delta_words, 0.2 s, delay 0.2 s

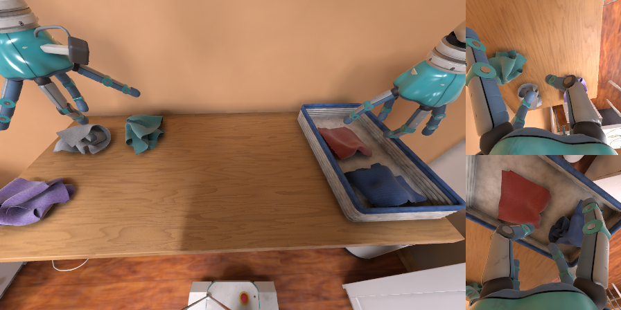R 327 221 283, 1 99 10, -23 10 -97, 35, tips 0 -28 123, 76 0 122, 0 20 123, -76 0 122. L -273 174 256, 1 100 0, 50 0 -86, 30, tips 0 13 123, 98 0 107, 0 -30 123, -99 0 106. Base. Head 0 48. Camera 354, 0 74 67, 100 0 0

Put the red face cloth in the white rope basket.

R right 3 down 23 near 4 tipaway 9 ccw 9 tipright 2 open 1t500500499i500500500m500500500r499500500 L right 0 close 1t500500500i500500500m500500500r500500500 B500500500 E500500
